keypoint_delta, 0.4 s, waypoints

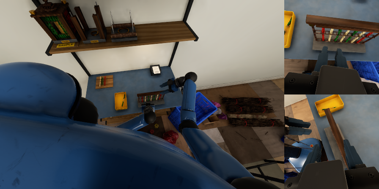R 158 640 408, -70 71 4, 6 0 100, 55. L 41 721 321, -3 71 70, 100 0 4, 20. Base. Camera 919, 0 87 49, 100 0 0

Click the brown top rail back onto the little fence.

done
